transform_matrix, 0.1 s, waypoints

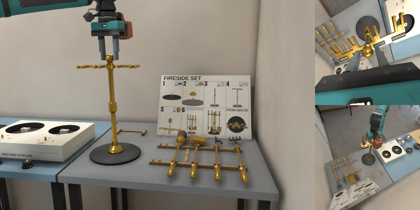R 589 -431 378, 0 -1 -100, 8 100 -1, 42. Base. Camera -295 -881 425, 93 29 -23, 29 -96 -2
matrix: -0.997 0.081 0.000 0.589 0.081 0.997 -0.007 -0.431 0.000 -0.007 -1.000 0.378; gripper: 0.042
base: 0.000 0.000 0.000

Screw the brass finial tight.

matrix: -0.884 -0.467 0.006 0.589 -0.467 0.884 0.003 -0.431 -0.007 -0.001 -1.000 0.378
